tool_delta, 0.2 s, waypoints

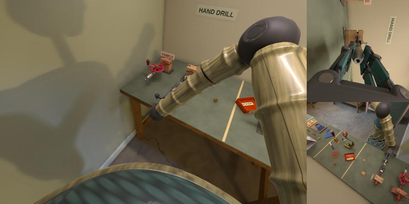R 150 533 609, 56 -1 83, 24 -96 -17, 23. Base. Camera 1388, 0 73 68, 100 0 0

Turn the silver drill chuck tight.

R500500500500500552494 B500500500
